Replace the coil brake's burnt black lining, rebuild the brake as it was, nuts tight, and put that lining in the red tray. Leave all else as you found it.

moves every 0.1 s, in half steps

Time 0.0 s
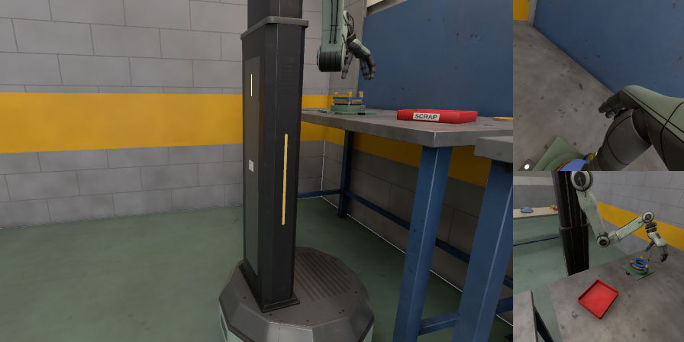C514 R619474617500600500594500534115t519487648i527625649m505626650r484626645e568463535

hold
Rm500498500
Ri497500500m500477498r500488501
Ri495500500m501448482r500451492
Ri493500499m502436455r502430465
Rm502454450r503441438
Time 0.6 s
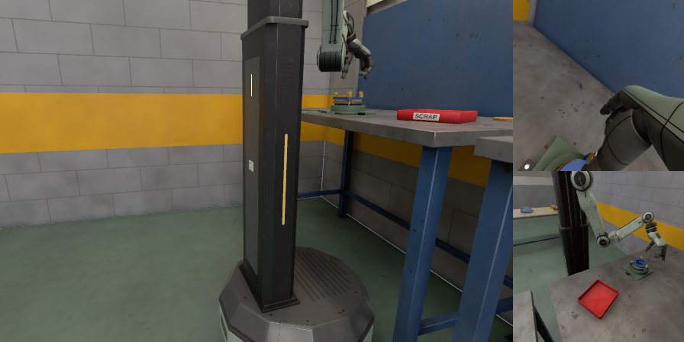C514 R619474617500600500594500534086t519487648i521622649m506562618r484562623e568463535

Rm502481465r504473445
hold
Rm500498492r500500491
Rm500499494
Rm500500496 B499500502
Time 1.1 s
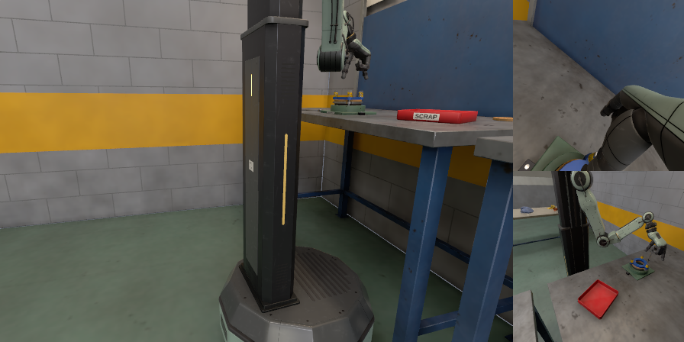C514 R619474617500600500594500534080t520487647i520621650m508552590r487548580e568463535

B498500509
B495500519
B493500528
R496498500 B490500535
B488500542
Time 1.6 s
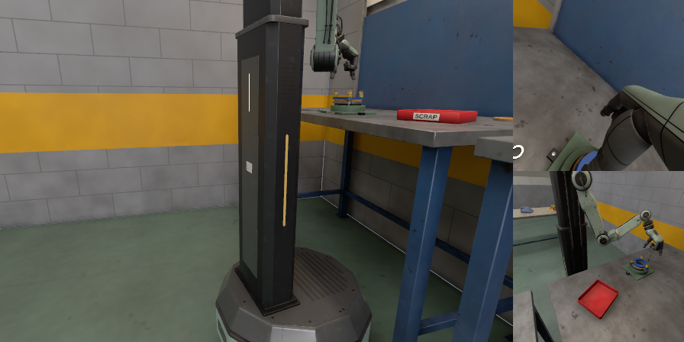C514 R603474623500600500590500543081t520487647i520621650m508552590r487548580e562463536

R498500500 B487499549
R498500500 B486499555
B484499558
B483499561
B483499564
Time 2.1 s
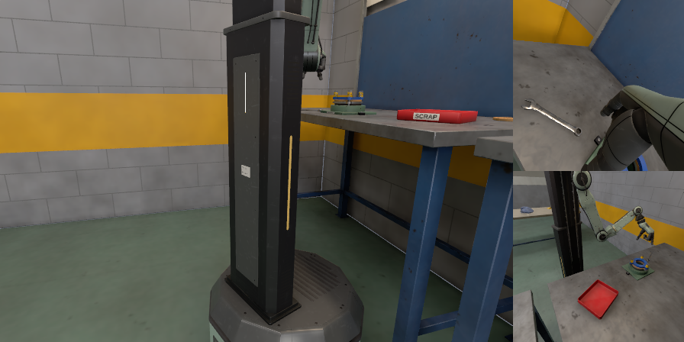C514 R564474631500600500579500562081t520487647i520621650m508552590r487548580e544463537

B483499564
B483499563
R500500500 B483499560
B484499557
B486499553
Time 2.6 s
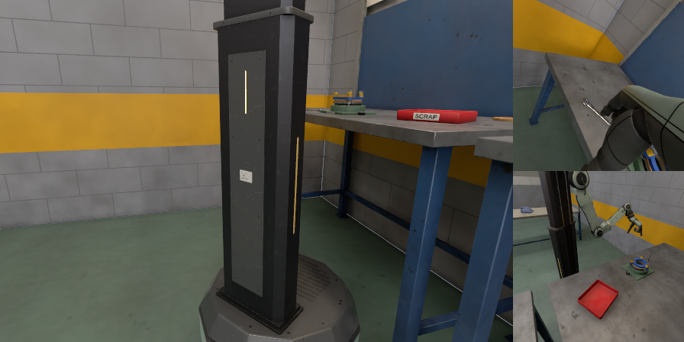C514 R523474630500600500562500578081t520487647i520621650m508552590r487548580e525463533

B487499548
B489499541
R504500500 B491499533
B493500525
B495500516
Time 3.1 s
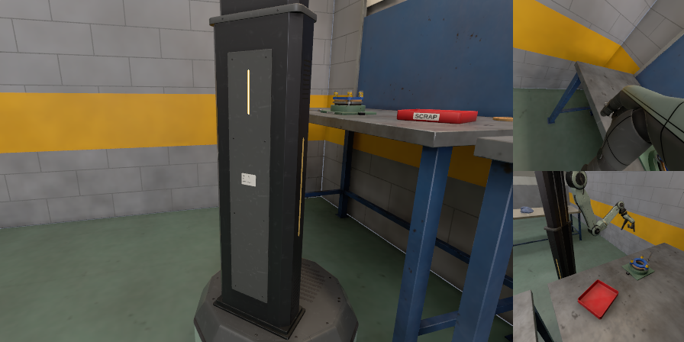C514 R500474624500600500551500586081t520487647i520621650m508552590r487548580e514463528

R504500502 B498500508
B500500500
B500500494
R500500500 B500500488
B500500482
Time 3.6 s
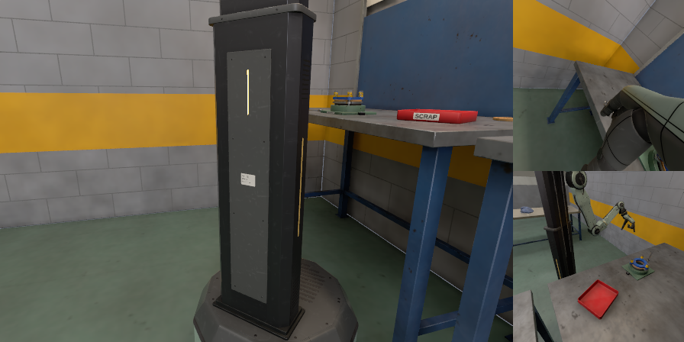C514 R503474624500600500552500585081t520487647i520621650m508552590r487548580e514463528

B500500476
R502500500 B500500471
B500500466
B500500461
R502500500 B500500457
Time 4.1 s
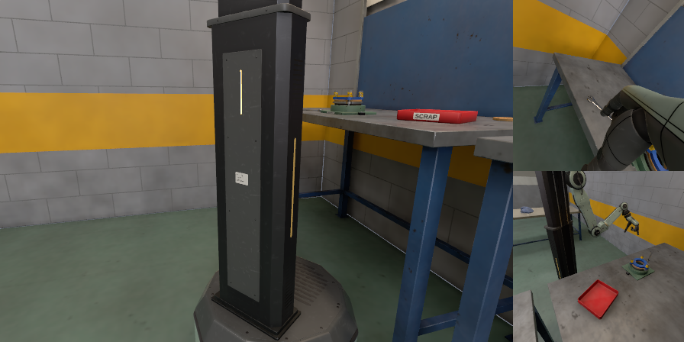C514 R522474625500600500563500578081t520487647i520621650m508552590r487548580e520463528

B500500453
B500500449
B500500445
B500500442
B500500439
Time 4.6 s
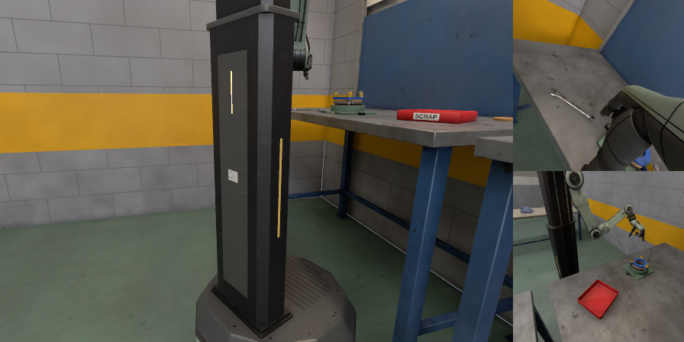C514 R553474620500600500578500563081t520487647i520621650m508552590r487548580e531463526

B500500437
B500500435
B500500434
B500500432
B500500432
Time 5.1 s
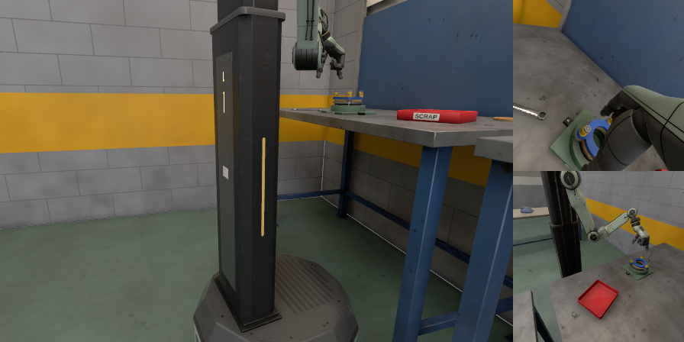C514 R589474606500600500591500541081t520487647i520621650m508552590r487548580e543463521

B500500432
B500500432
B500500433
B500500435
B500500437
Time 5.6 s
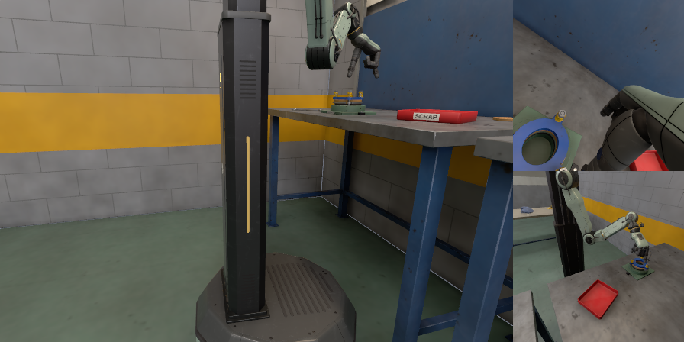C514 R620474583500600500599500516081t520487647i520621650m508552590r487548580e554463512

B500500439
B500500441
B500500444
B500500448
B500500452
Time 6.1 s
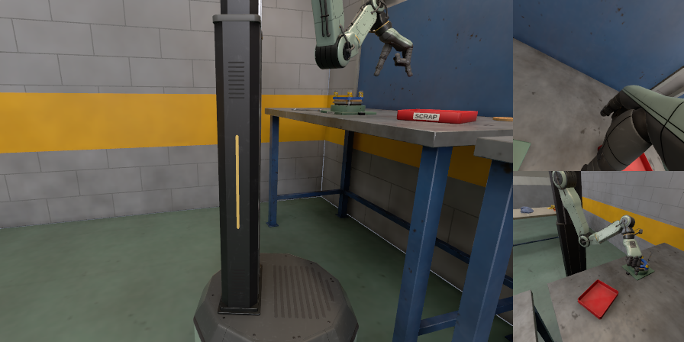C514 R641474558500600500600500494081t520487647i520621650m508552590r487548580e561463503

B500500456
B500500461
B500500466
B500500470
B500500475
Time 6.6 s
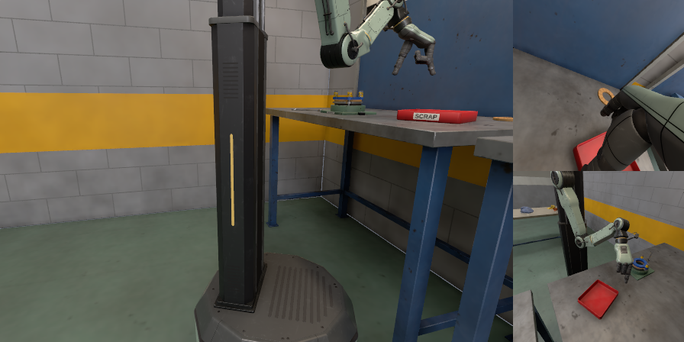C514 R651474539500600500598500480081t520487647i520621650m508552590r487548580e564463496

B500499481
B500499487
R498500502 B500499493
hold
hold
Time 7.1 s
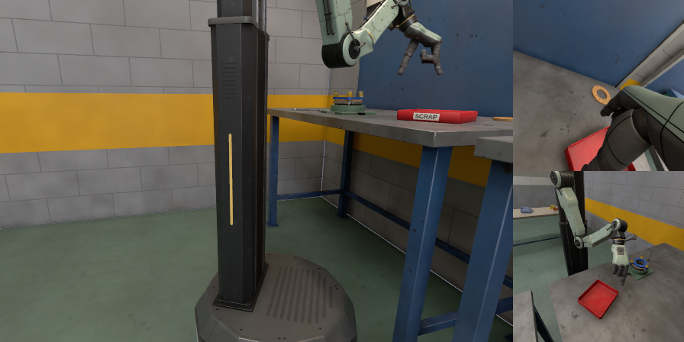C514 R653474535500600500597500477081t520487647i520621650m508552590r487548580e565463494

R491498513500498500500t500501500i499500500 B500500500
R481496526500496500500t500504501i500497500
R472492539500494500500t500507501i500494500
R466492552500492500500t500509501i500491500
R462492559500492500500t500510500i500490500
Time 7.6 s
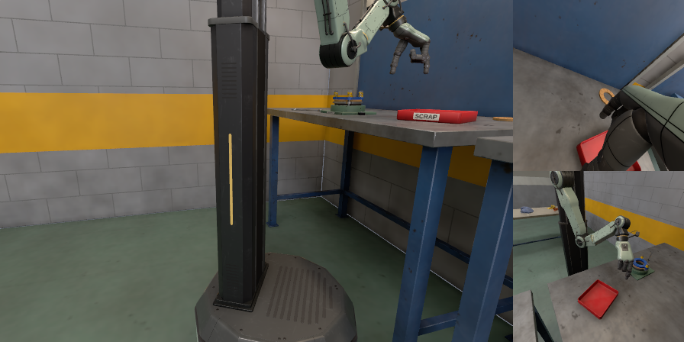C514 R646472545500600500598500482067t520496649i519612650m508552590r487548580e564463497

R458490559500492500500t500510500i500490500
R459490561500490500500t500511500i500490500
R459490561500490502500t500511500i500490500
R459490561500490502500t500511500i500489500
R459490561502490500500t500511500i500489500
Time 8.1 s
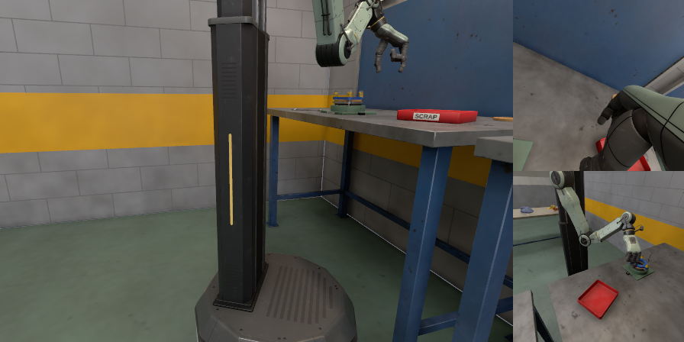C514 R635469562500600500600500491042t520513649i520595650m508552590r487548580e561461504

R459490561502492500500t500510500i500489500
R459490561500492502500t500510500i501489500
R459490561500490502500t500510500i501489500
R459490561500490500500t500510500i500494500
R459490561500490500500t500506500i500499500
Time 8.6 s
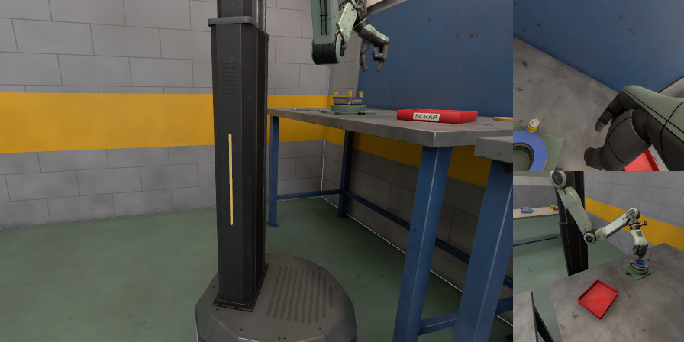C514 R623467580501600499600499499019t520528649i520581650m508552590r487548580e559458512

R459490561502490502500t500508498i501489497m500500498r500500499
R459490561502492502500t500499500i500498500m500500499r500501500
R459490561500492500500t500502500m500500501r500500501
R462490559500490500500t500507499i500495499m500500501r500500499
R466492552502492500500t502523494i503479493m500500497r500500496
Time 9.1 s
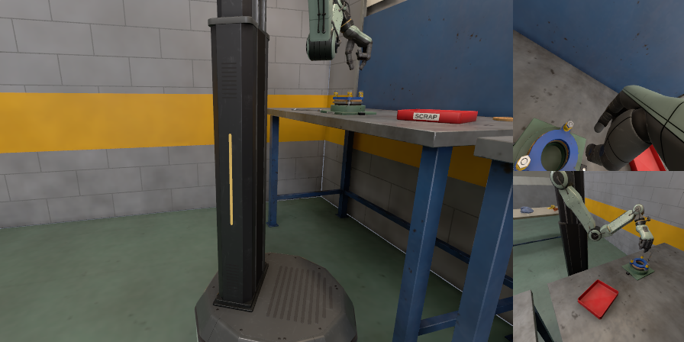C514 R611464596500600499600500508008t520536648i521574649m508552589r487548579e556454522

R471492542502494500500t500500501i500502500m500500501r499500500
R477494531500494500500t499493502m500500501r500500502
R490496515
Ri499505501
hold
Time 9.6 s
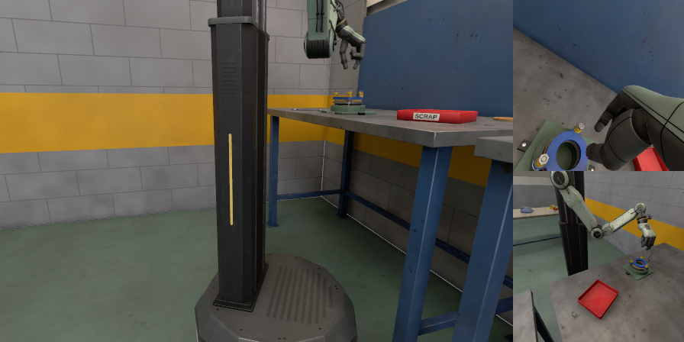C514 R607463602500600500599500511013t519533649i521578650m508552590r487549580e554452526

hold
R508510501500504500500
R517522504500508500500
R523532507500510500500
R529538509502514500500
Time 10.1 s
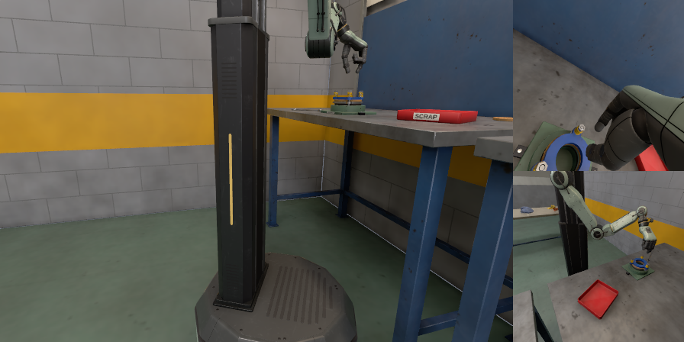C514 R612469603500600500600500505013t519533649i520579650m508552590r487549580e555452526

R537544510502516500500
R539550510500518500500
R537548510500518500500
R533540508502514500500
R525530505502510500500
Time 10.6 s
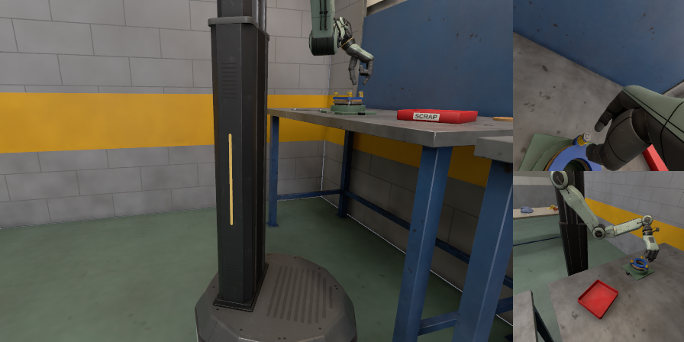C514 R622481606500600500599500489013t519533649i520579650m508552590r487549580e559449528

R517522504500508498500
R508512503500504498500
hold
hold
R500500498
hold
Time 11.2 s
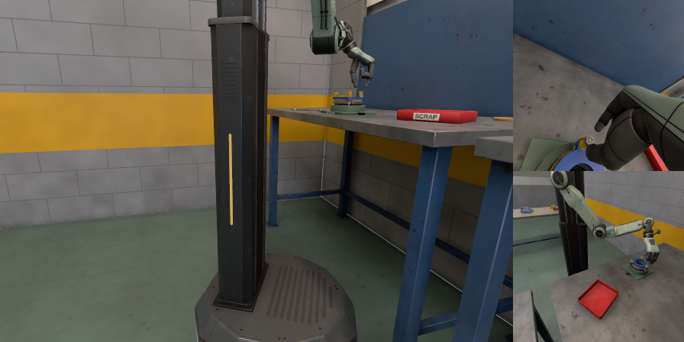C514 R623483606500600500599500486013t519533649i520579650m508552590r487549580e560448529

hold
R500504500500504500500
R500510500500510500500
R500512498500512500500
R500512498500510500500
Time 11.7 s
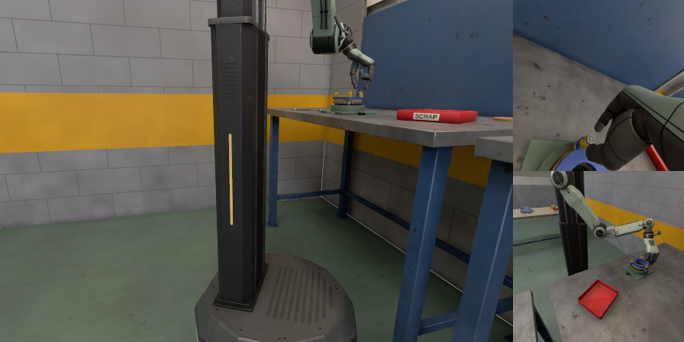C514 R623485606500600500598500481013t519533649i520579650m508552590r487549580e560447530

R500512500500506500500
R500512500500504500500
R500514500
R500514500
R500508500
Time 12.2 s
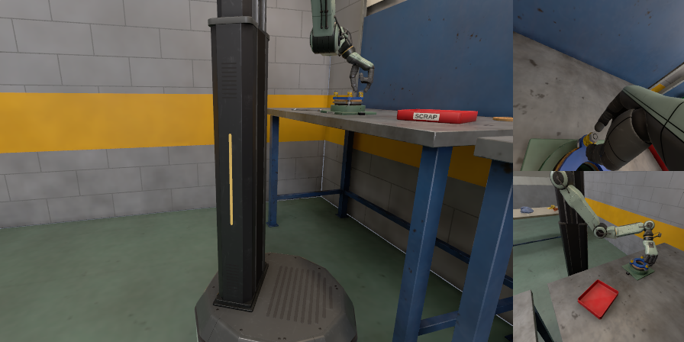C514 R623489606500600500597500477013t519533649i520579650m508552590r487549580e560447531

hold
hold
Rt500502500i500499500
R500500498502498500500t500505500i500496500
R500500498502496500500t500505500
R500500500500494500500t500505500i500496500
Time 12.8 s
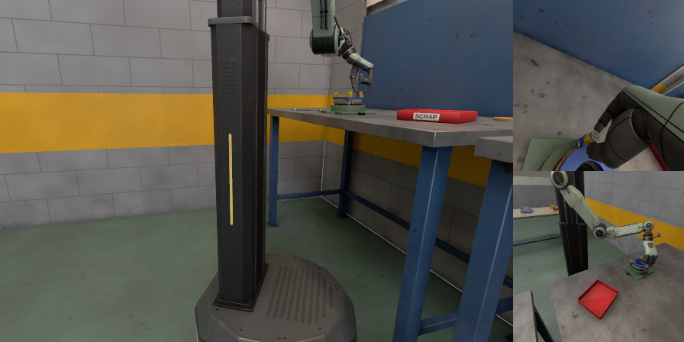C514 R623490606500600501598500479008t519537649i521576650m508552590r487549580e560448530

R500500500500494500500t500504500i500496500
R500500500500490500500t500504500i500501500
R500500500500478500500t500504500i500501500
R500500500500464500500t500506498i501493498
R502500498500446500500t502520493i504477493m500500497r500500497
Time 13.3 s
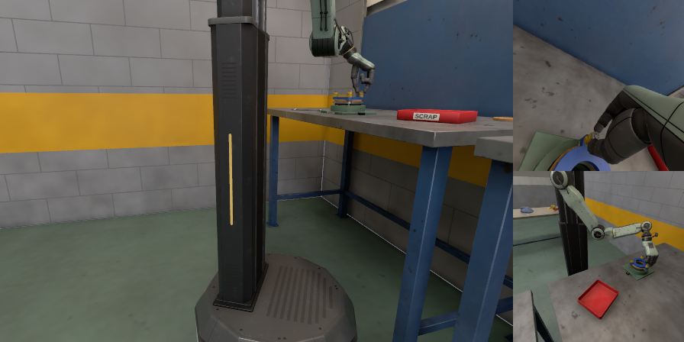C514 R623489606500600500600500497003t520541649i521575650m508552590r487549580e559451526

R502500498500432502500t504533485i507465485m500499496r500500496
R502500498500428500500t505537482i507463482
R500500498502430500500t505537482i507463482m500500496r500500496
R500500500502432502500m500500496
R502500500500432502500m500500496r500500497
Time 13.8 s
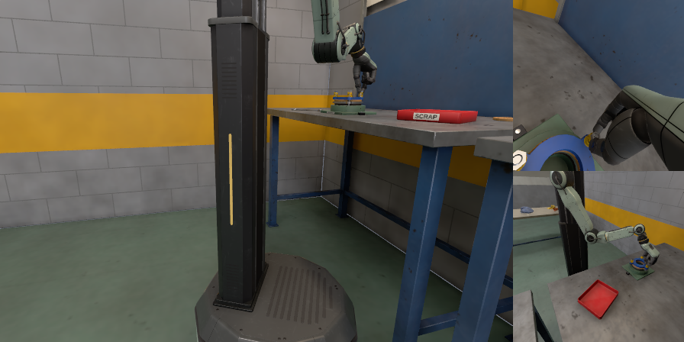C514 R623490606500600500580500560000t517543648i522572650m508552584r487549574e561457514

R502500500500434500500t508536483m500500496r500501497
R502500500502434500500
R502500500502434502500m500500496r500501497
R502500500500434502500
R502500502500432502500t510537482m500501497r500501497
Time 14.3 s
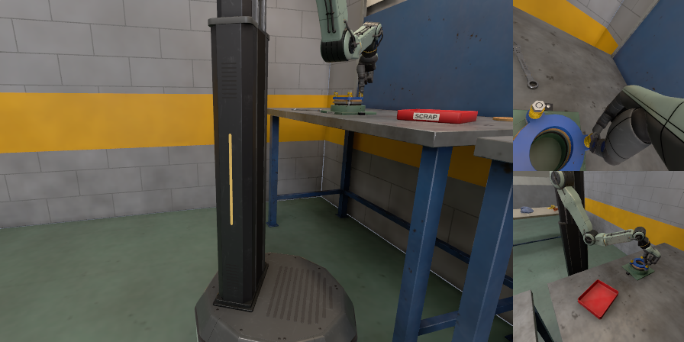C514 R624490606501600500529500596000t516543648i522571650m508552578r487550570e568456511

R502500502500436502500
R502500500500460502500
Ri506465482m500501499r499501499
hold
hold
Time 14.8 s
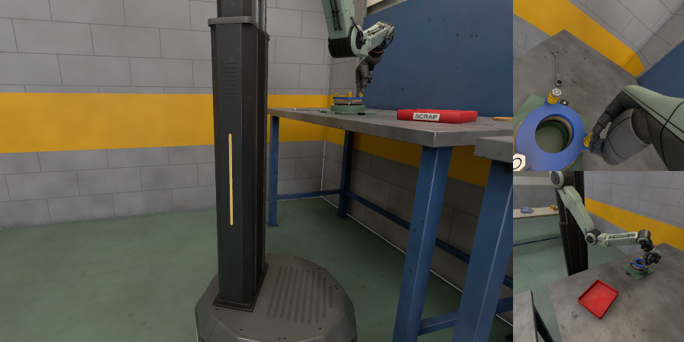C514 R624490606500600500498500600001t518543648i522571650m508554576r486551567e574453513

Rt505520493i503481493
Rt501500500i501500500r501499500
hold
R500500500t500499500i499501500
hold
Ri499501500
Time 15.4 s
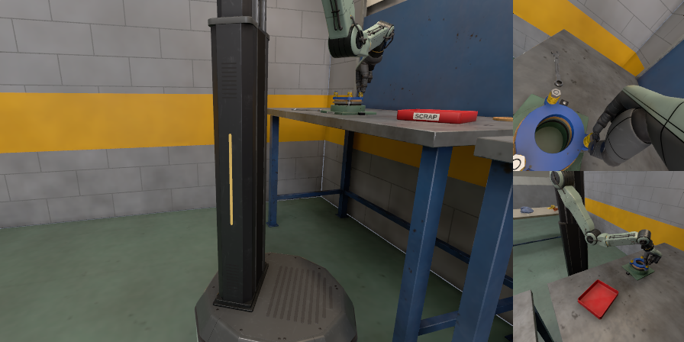C514 R624489606500600500498500600005t518540648i522574650m508554576r487551567e574452514

Rt501496499i500504499m500499501r500500501
Rt501490500i498510500m500498505r500499506
Rt502486500i498512500m500499509r500497507
Rt501488500i498512500m500500510r500498508
Rt500490500i499510500m500500507r500499506
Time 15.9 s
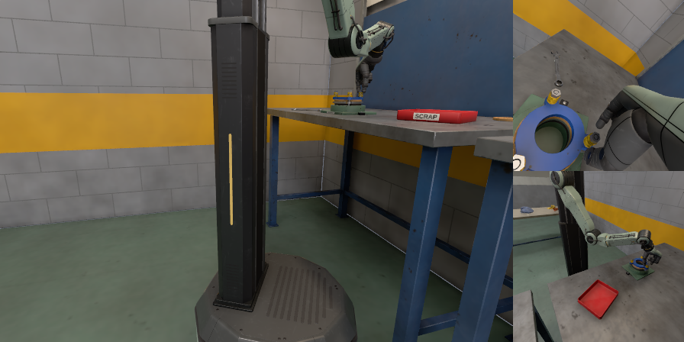C514 R624489606500600500498500600026t519525648i520588650m508552586r487548576e574452514

Rt500491500i500510500m500499504r500500505
Ri500506500m500500503
Ri500502500
hold
hold
R499500492
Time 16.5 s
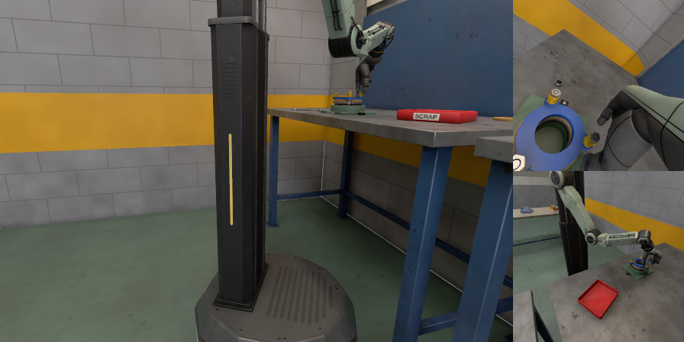C514 R624489606500600500498500600036t519518648i520595650m508552589r487548579e574452514

R498500478
R497500470
R499498472
R493500477498504500500
R482500484498510500500
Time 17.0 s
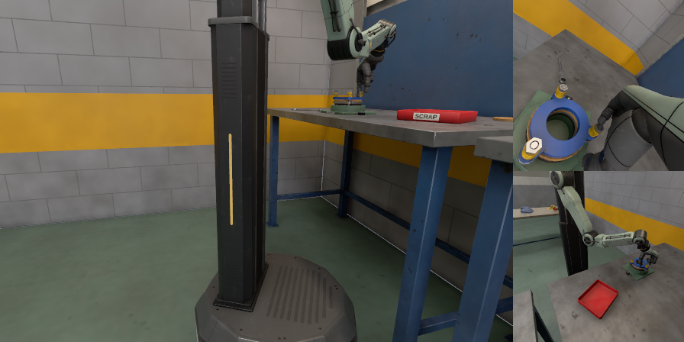C514 R623489600500600500499500600038t519518648i519598650m508552589r487548580e572455509

R476500483500516500500
R479500476500518500500i500494500
R491500473500518500500i500493500
R505500473500518500500i500492500
R516500482498518500500i500493500
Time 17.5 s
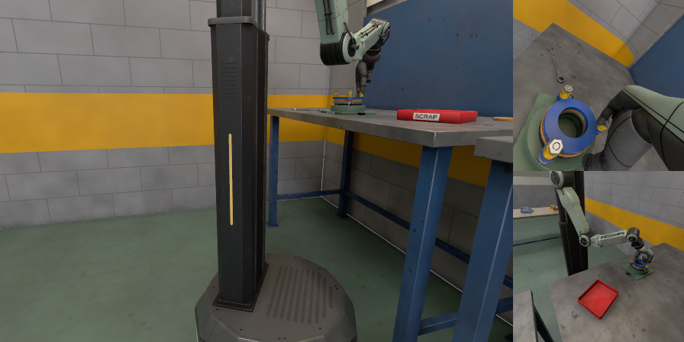C514 R619489594500600501515499599036t519518648i521594650m508552589r487548580e565460503

R523502493498518500500
R521502506500518500500i499500500
R514500517500518500500i499503500
R505498524500518500500i499506500
R495500531500516500500i499508500
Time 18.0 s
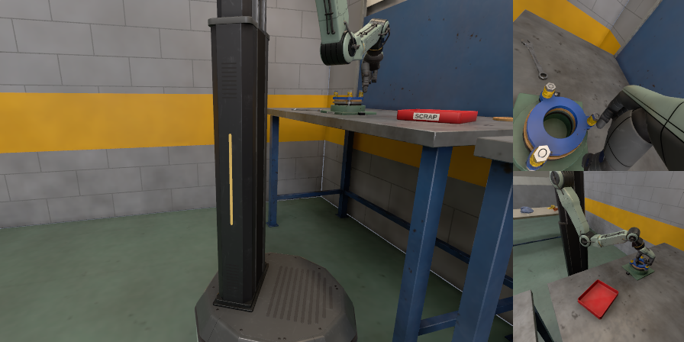C514 R624489595499600500532500595033t519518648i519588650m508552589r487548580e565460504

R483502530500516500500i500509500
R469502526500516500500i500510500
R460500517500516500500i501504500
R460498503500516498500i502499500
R470498487500516500500i501496500
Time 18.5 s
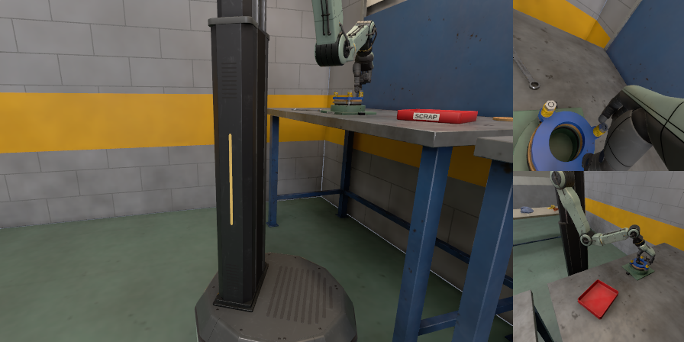C514 R617489601500600500548500588040t519518648i519600650m508552589r487548580e560461505

R485498478500516500500i501495500
R497502476500516500500i500495500
R507502477500518500500i499493500
R518500482498518500500
R525500491498520500500i497499500
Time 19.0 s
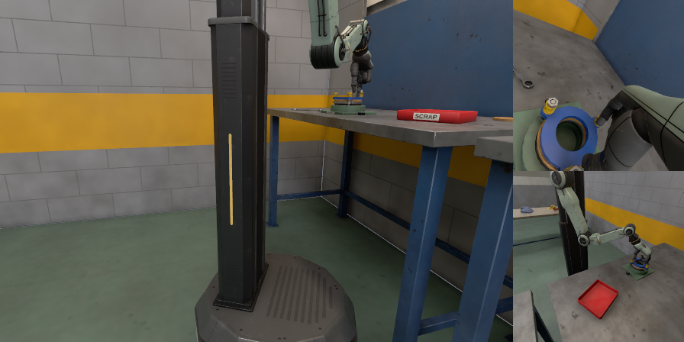C514 R616489596500600500561500580035t519518648i521591650m508552589r487548580e557463502

R525500505500520500500
R516502520500518500500i498504501
R505500530498516500500
R496500533498516500500i499506500
R484500532500516500500i500504500
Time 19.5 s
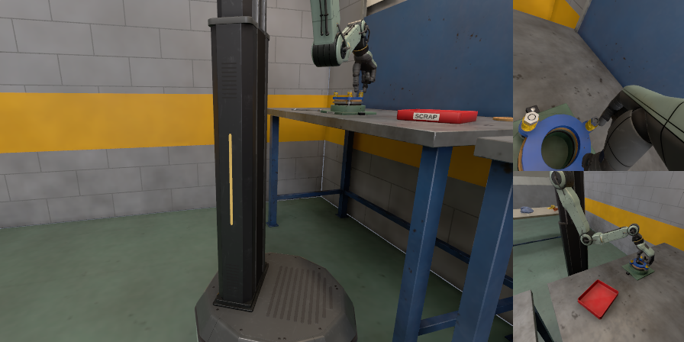C514 R620489600499600500574501567037t519518648i518596650m508552589r487548580e558461507

R473500527500516500500
R466498516500516498500
R466498500500516500500i502494500
R472500487500516500500i502492500
R483502478500516500500i501490499
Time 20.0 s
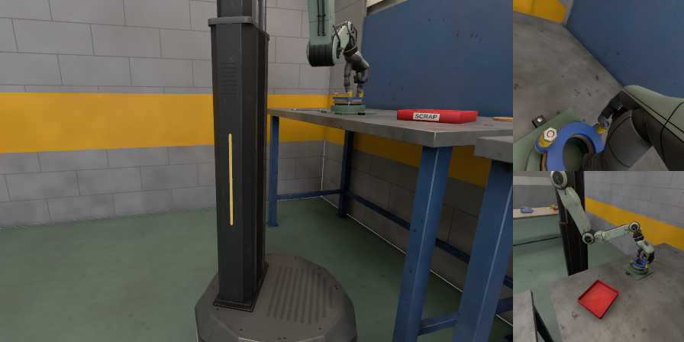C514 R612489603500600501584500555039t519518648i521600650m508552589r487548580e554461509

R495500474500518500500i499491499
R509500475498518500500i498494499
R519500486498518500500i498499500
R522500500498518500500i499502500
R523500503500514500500i500504500
